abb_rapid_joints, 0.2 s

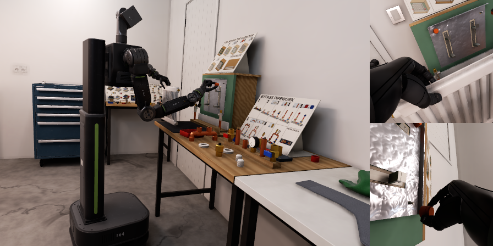R joints 10 -8 9 104 -45 19 -20, 604 -230 1082, 83 -50 25, 22 71 67, 8, tips 14 26 104, 14 55 105, 6 38 52, -9 36 47, -18 35 43. L joints 44 76 -44 130 65 -43 49, 474 197 1042, 13 -44 -89, -95 20 -24, 18, tips 12 -24 105, 17 -55 105, 3 -53 105, -11 -52 102, -24 -53 92. Torso joints 735. Base. Camera -428 -1475 1078, 54 83 -16, 84 -54 7
T_ROB_R: MoveAbsJ [10.1,-8.4,8.9,103.5,-44.8,19.2,-20.4], vmax, fine, tool0;
T_ROB_R: g_MoveTo 8.3;
T_ROB_R: Set_thumb [14.0,25.8,104.4];
T_ROB_R: Set_index [13.8,55.1,104.7];
T_ROB_R: Set_middle [5.7,38.2,52.4];
T_ROB_R: Set_ring [-8.6,35.7,46.8];
T_ROB_R: Set_little [-18.3,35.4,42.7];
T_ROB_L: MoveAbsJ [43.7,76.2,-44.3,130.1,65.2,-43.1,49.4], vmax, fine, tool0;
T_ROB_L: g_MoveTo 17.6;
T_ROB_L: Set_thumb [12.3,-23.7,104.7];
T_ROB_L: Set_index [16.7,-54.5,105.0];
T_ROB_L: Set_middle [2.9,-53.4,104.8];
T_ROB_L: Set_ring [-11.1,-52.2,102.4];
T_ROB_L: Set_little [-23.9,-52.5,91.6];
Set_torso [735.2];
Set_base [0.0,0.0,0.0];

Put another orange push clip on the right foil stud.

T_ROB_R: MoveAbsJ [14.6,-6.3,7.2,96.8,-37.6,23.4,-28.3], vmax, fine, tool0;
T_ROB_R: g_MoveTo 0.0;
T_ROB_R: Set_thumb [15.2,41.8,99.3];
T_ROB_R: Set_index [15.6,39.5,99.3];
T_ROB_R: Set_middle [5.8,38.3,52.3];
T_ROB_R: Set_ring [-8.7,35.9,46.6];
T_ROB_R: Set_little [-18.0,35.4,42.6];
T_ROB_L: MoveAbsJ [43.7,76.3,-44.1,130.5,64.9,-43.1,49.7], vmax, fine, tool0;
T_ROB_L: g_MoveTo 2.4;
T_ROB_L: Set_thumb [16.6,-44.8,97.6];
T_ROB_L: Set_index [16.9,-45.4,102.0];
T_ROB_L: Set_middle [3.3,-48.4,102.9];
T_ROB_L: Set_ring [-10.6,-49.0,101.6];
T_ROB_L: Set_little [-23.2,-51.4,91.1];
Set_torso [736.0];
Set_base [0.0,-0.1,0.0];
